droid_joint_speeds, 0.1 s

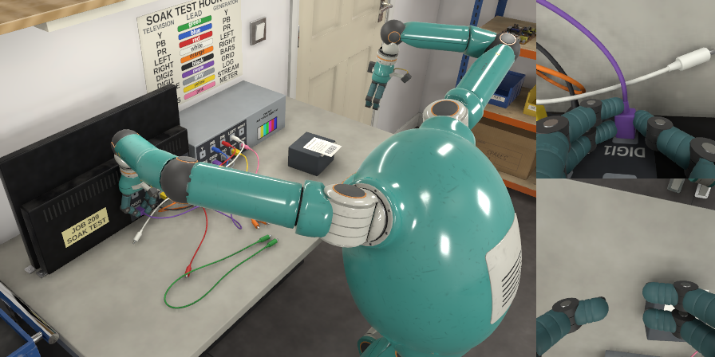R joints 100 118 -69 126 112 -87 -72, 344 -400 1052, 10 2 -99, -25 97 -1, 26, tips 0 -22 130, 12 21 131, -12 21 130. L joints 105 55 -97 55 114 -69 -76, 657 288 895, 10 -11 -99, 7 99 -10, 9, tips 0 14 144, 12 -9 146, -12 -14 146. Torso joints 443. Base. Camera -319 931 1785, 52 -63 -57, -77 -64 1

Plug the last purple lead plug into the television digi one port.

[0.00, 0.00, 0.00, 0.00, 0.00, 0.00, 0.00, 0.79, 0.000, 0.000, 0.000, 0.000, 0.000, 0.000, 0.000, 0.000, 0.000, 0.00, 0.00, 0.00, 0.00, 0.00, 0.00, 0.00, 0.82, 0.000, 0.062, 0.016, 0.000, -0.063, 0.011, 0.000, -0.048, 0.011, 0.000, 0.000, 0.000, 0.00]
